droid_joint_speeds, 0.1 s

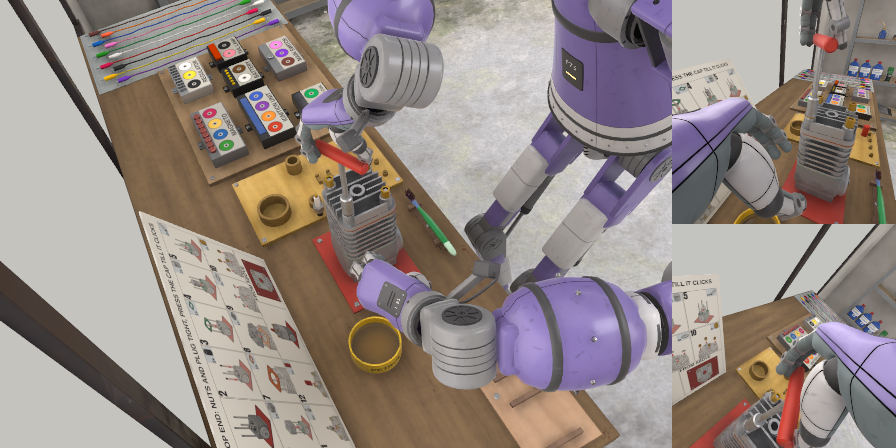R joints 133 -7 -103 69 90 -113 137, 510 44 335, 1 -1 -100, 36 -93 2, 52, tips -16 15 118, 25 80 125, 15 84 126, -10 40 65. L joints 77 54 -54 81 123 -71 -27, 488 179 213, -40 -48 -78, -64 76 -13, 49, tips 15 -15 124, 24 -78 126, 6 -79 125, -10 -41 66. Torso joints 466. Base. Camera 678 537 891, -18 -57 -80, -89 44 -11

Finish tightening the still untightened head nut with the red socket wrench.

[0.06, 0.16, 0.02, 0.40, -0.16, 0.16, -0.23, 0.44, 0.000, 0.000, 0.000, 0.000, 0.000, 0.000, 0.000, 0.000, 0.000, 0.000, 0.000, 0.000, 0.00, 0.00, 0.00, 0.00, 0.00, 0.00, 0.00, 0.49, 0.000, 0.000, 0.000, 0.000, 0.000, 0.000, 0.000, 0.000, 0.000, 0.000, 0.000, 0.000, 0.000, 0.000, 0.000, 0.00]
